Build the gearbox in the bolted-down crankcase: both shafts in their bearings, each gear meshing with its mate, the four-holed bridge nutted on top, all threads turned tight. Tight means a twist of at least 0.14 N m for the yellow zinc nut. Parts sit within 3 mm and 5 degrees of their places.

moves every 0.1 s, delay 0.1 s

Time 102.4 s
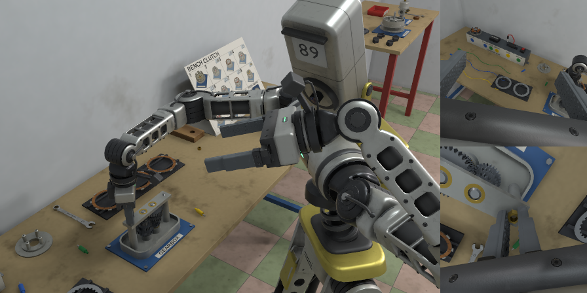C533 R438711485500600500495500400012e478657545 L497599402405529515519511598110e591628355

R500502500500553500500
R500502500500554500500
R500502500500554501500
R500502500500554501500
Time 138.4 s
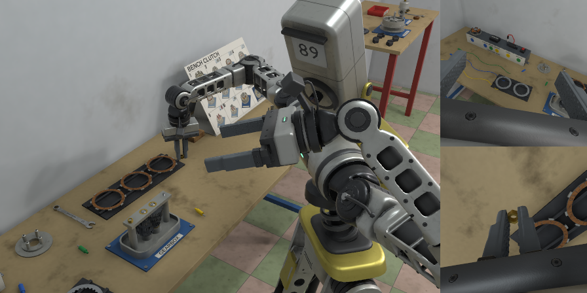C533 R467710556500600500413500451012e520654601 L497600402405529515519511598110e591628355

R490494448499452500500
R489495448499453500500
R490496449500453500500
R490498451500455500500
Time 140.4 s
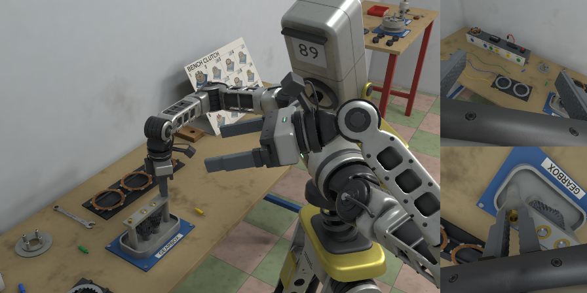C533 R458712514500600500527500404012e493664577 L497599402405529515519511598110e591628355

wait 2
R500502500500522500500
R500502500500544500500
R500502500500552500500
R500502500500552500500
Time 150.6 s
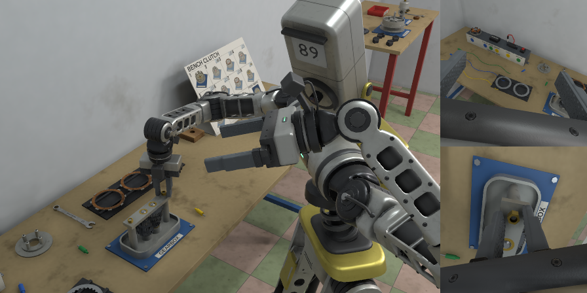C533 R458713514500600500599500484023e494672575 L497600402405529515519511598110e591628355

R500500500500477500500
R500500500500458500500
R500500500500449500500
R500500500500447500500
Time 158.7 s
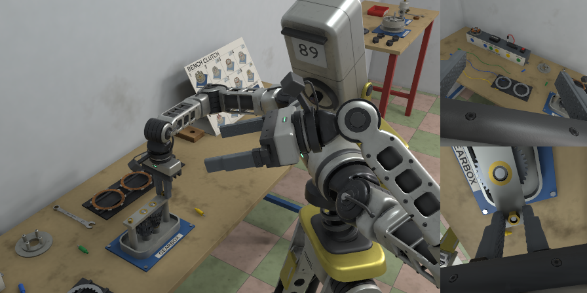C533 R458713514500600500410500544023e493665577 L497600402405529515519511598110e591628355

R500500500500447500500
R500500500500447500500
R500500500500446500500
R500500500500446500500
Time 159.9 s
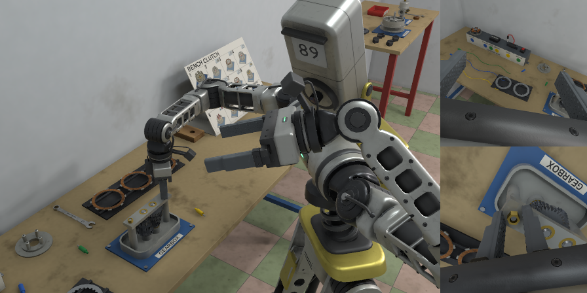C533 R458713514500600500532500405012e493661577 L497599402405529515519511598110e591628355

hold
R500500500500504500500
R500500500500522500500
R500500500500542500500
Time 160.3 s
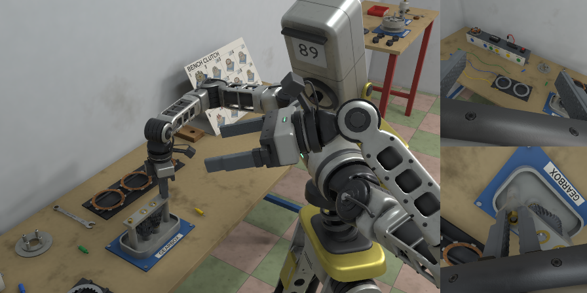C533 R458713514500600500530500405012e493662577 L497600402405529515519511598110e591628355

R500500500500552500500
R500500500500554500500
R500500500500554500500e500500500
R500500500500553500500
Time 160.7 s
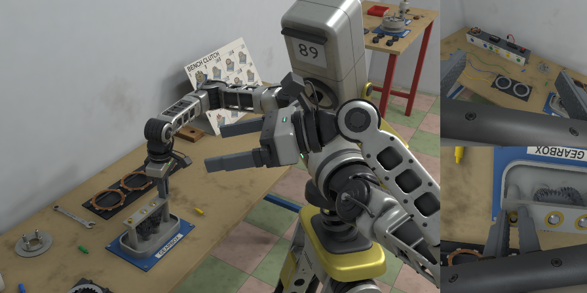C533 R458713514500600500465500406012e493663577 L497600402405529515519511598110e591628355

R500500500500553500500
R500500500500554500500
R500500500500554500500
R500500500500554500500
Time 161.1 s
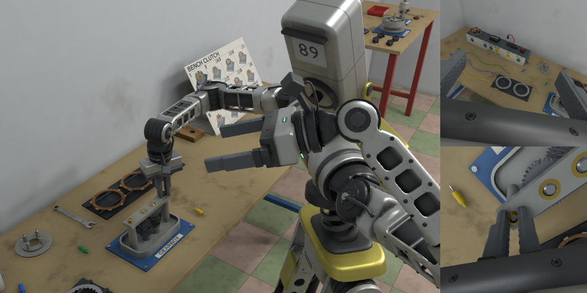C533 R458713514500600500408500460012e493664577 L497600402405529515519511598110e591628355

R500500500500554500500
R500500500500553500500
R500500500500553500500
R500501500500554500500
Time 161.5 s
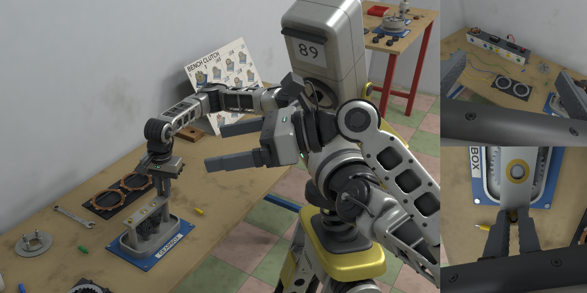C533 R458713514500600500412500548012e493666577 L497600402405529515519511598110e591628355

R500501500500554500500
R500501500500554500500
R500501500500554500500
R500501500500553500500e500501500
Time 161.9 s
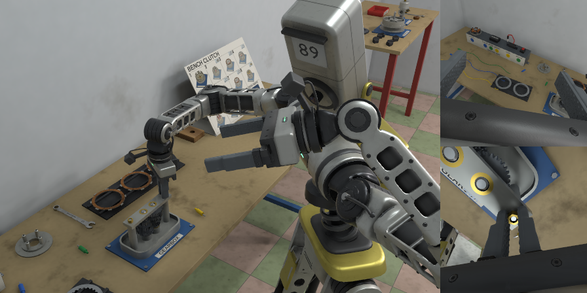C533 R458713514500600500474500597012e494668576 L497600402405529515519511598110e591628355

R500501500500553500500
R500501500500554500500
R500501500500554500500
R500501500500554500500
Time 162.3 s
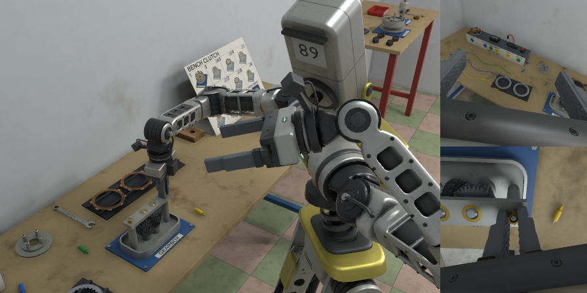C533 R458713514500600500551500586012e494669576 L497599402405529515519511598110e591628355

R500501500500554500500
R500501500500553500500
R500501500500553500500
R500501500500550500500
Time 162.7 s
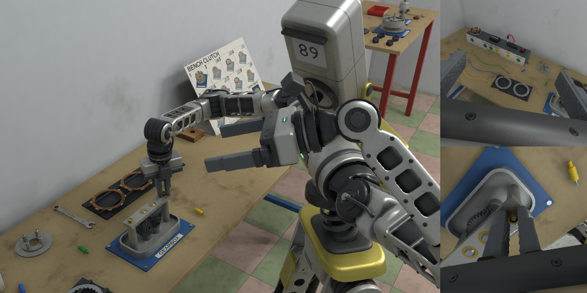C533 R458713514500600500597500523012e494671575 L497600402405529515519511598110e591628355

R500501500500532500500
hold
R500501500500502500500
hold
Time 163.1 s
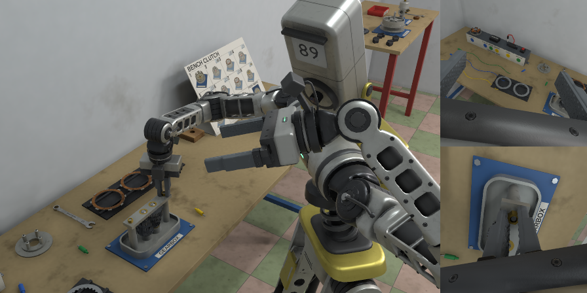C533 R458713514500600500599500485012e494672575 L497600402405529515519511598110e591628355

hold
R500501500500499500511
hold
hold
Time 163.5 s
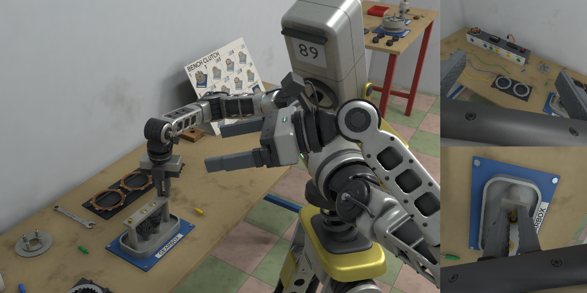C533 R458713514500600500599500484023e494672575 L497600402405529515519511598110e591628355

R500501500500500500500
R500501500500496500500
R500501500500477500500
R500501500500457500500
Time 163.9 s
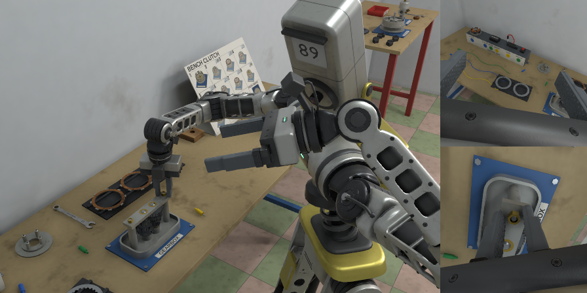C533 R458713514500600500600500491023e494672575 L497599402405529515519511598110e591628355

R500501500500448500500
R500501500500447500500
R500501500500447500500
R500501500500446500500
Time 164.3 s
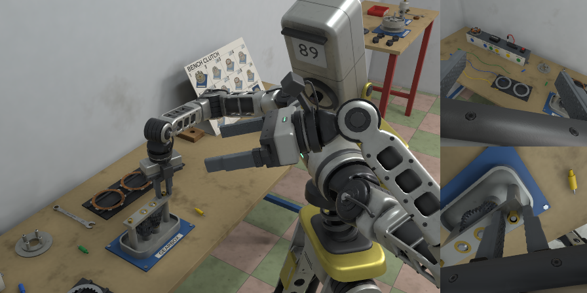C533 R458713514500600500572500570023e494670576 L497599402405529515519511598110e591628355

R499501501500446500500
R500501500500446500500
R500501500500447500500
R500501500500447500500
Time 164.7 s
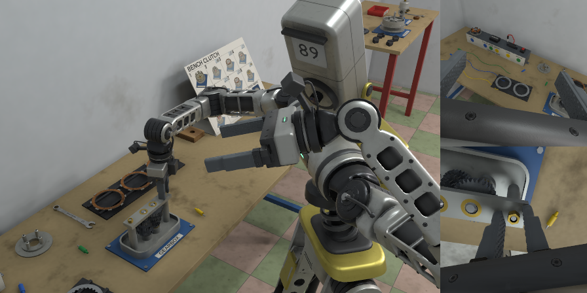C533 R458713514500600500499500600023e494668576 L497600402405529515519511598110e591628355

R500501500500446500500
R500501500500446500500
R500501500500447500500
R500501500500447500500
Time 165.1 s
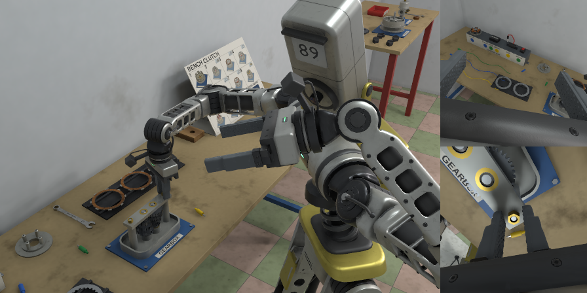C533 R458713514500600500435500576023e493667576 L497600402405529515519511598110e591628355

R500501501500446500500e499493501
R500501501500446500500
R500501501500447500500
R500501500500447500500
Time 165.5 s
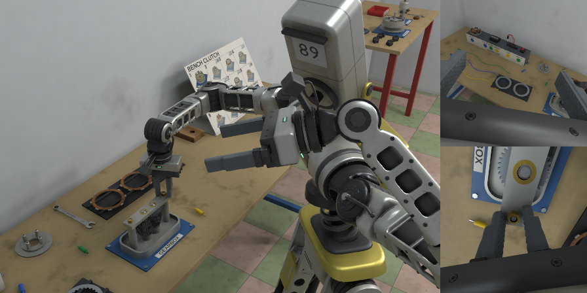C533 R458713514500600500400500495023e493664577 L497599402405529515519511598110e591628355

R499501500500446500500
R499501500500446500500
R499501500500446500500
R500501500500447500500
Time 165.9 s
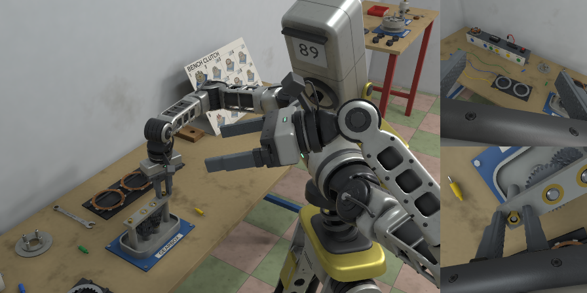C533 R458713514500600500427500431023e493663577 L497599402405529515519511598110e591628355

R500501500500447500500
R500501500500446500500
R500501500500446500500
R500501500500450500477
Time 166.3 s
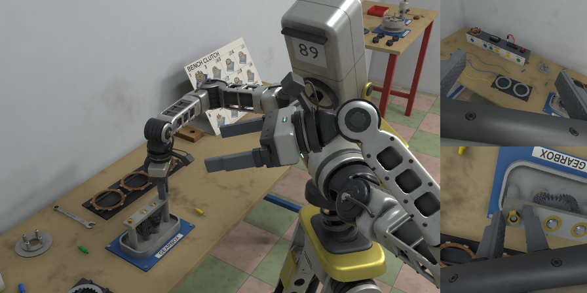C533 R458713514500600500509500400023e493662577 L497599402405529515519511598110e591628355

R499501500500469500500
R499501500500489500500
hold
R499501500500504500500
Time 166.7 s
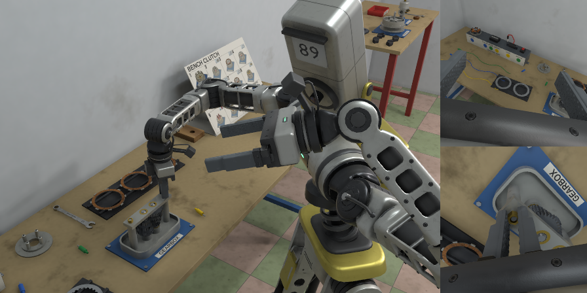C533 R458713514500600500536500407012e493661578 L497599402405529515519511598110e591628355

R499501500500522500500
R499501500500541500500
R499501500500550500500
R499501500500552500500e500500500
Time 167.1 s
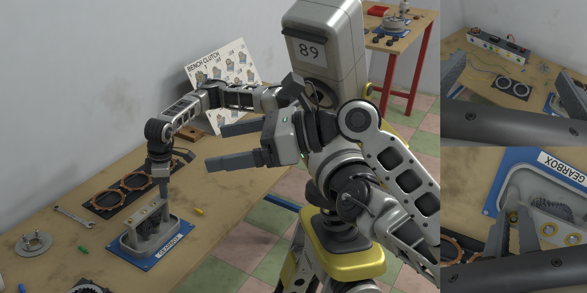C533 R458713514500600500497500400012e493662577 L497599402405529515519511598110e591628355

R499501500500553500500
R499501500500553500500
R499501500500553500500
R499502500500552500500
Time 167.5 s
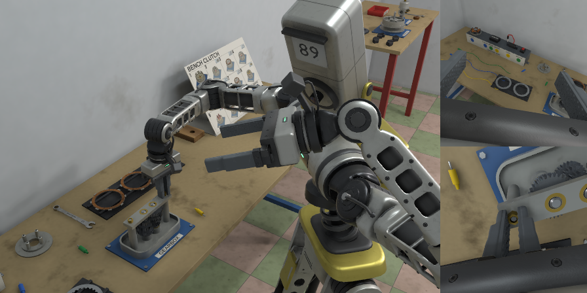C533 R458713514500600500422500438012e493663577 L497599402405529515519511598110e591628355

R500502501500552500500
R500502501500553500500
R500502501500553500500
R500502501500552500500
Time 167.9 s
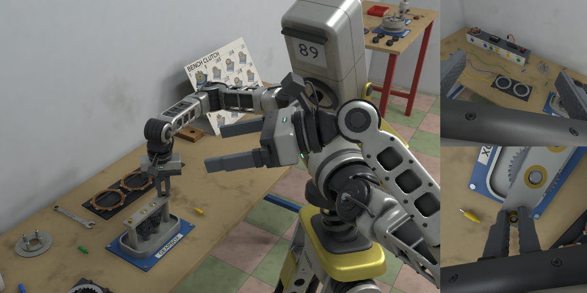C533 R458713514500600500401500510012e493665577 L497600402405529515519511598110e591628355

R500502501500552500500
R500502501500552500500
R500502501500552500500
R500502500500553500500
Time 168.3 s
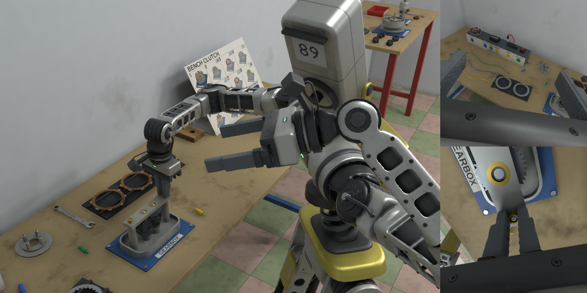C533 R458713514500600500435500576012e493666576 L497600402405529515519511598110e591628355

R500502500500553500500
R500502500500552500500e501502501
R501502500500552500500
R501502500500552500500
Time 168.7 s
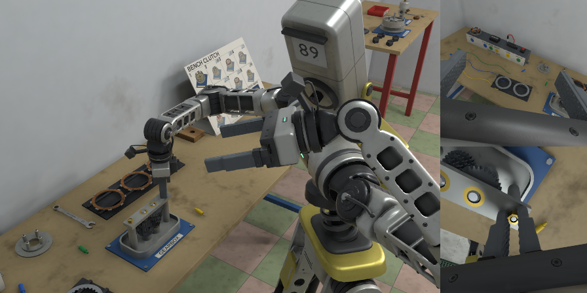C533 R458713514500600500507500600012e494668576 L497600402405529515519511598110e591628355

R501502500500552500500
R500502500500552500500
R500502500500552500500
R500502500500549500500
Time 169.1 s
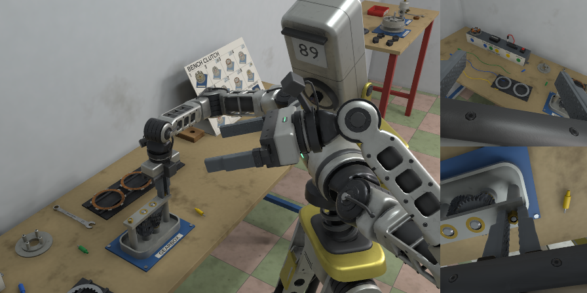C533 R458713514500600500574500567012e494670576 L497599402405529515519511598110e591628355

R500502500500532500500
hold
hold
hold
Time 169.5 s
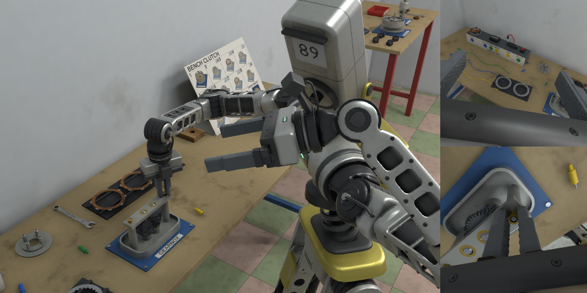C533 R458713514500600500589500546012e494670576 L497599402405529515519511598110e591628355

R500502500500502500514
hold
hold
hold
R501496500
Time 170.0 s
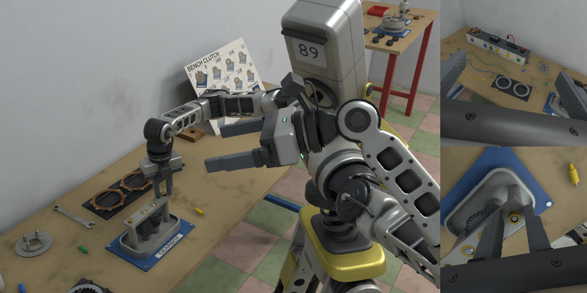C533 R458713514500600500590500544026e494670575 L497600402405529515519511598110e591628355

R501485500
R499476500501495503534
R498477502502486506500
R497482503503478509500
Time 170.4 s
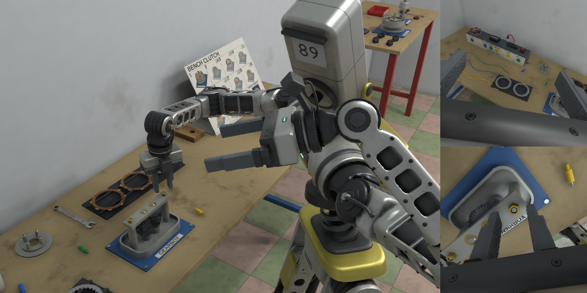C533 R458705515496600501585503553060e493667576 L497599402405529515519511598110e591628355

R496485504504473511500
R495487503505470512500
R495487503505470512500
R495487503504470512500
